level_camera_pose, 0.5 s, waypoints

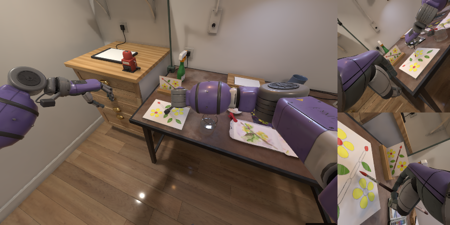R 81 442 511, 46 83 32, -36 -16 92, 0, tips 18 37 106, 19 54 108, 6 45 63, -10 43 56. L -272 333 382, 20 96 20, -69 28 -67, 32, tips 15 -23 124, 21 -70 126, 4 -70 125, -13 -71 122. Base. Camera 523, 0 72 69, 100 0 0
R520610378546583532464484592000t500500500i500500500m500500500r500500500 L432583346520596520431528433032t500500500i500500500m500500500r500500500 B500500500

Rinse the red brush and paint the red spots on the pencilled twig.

R534612379546583532465484592000t501511495i503487490
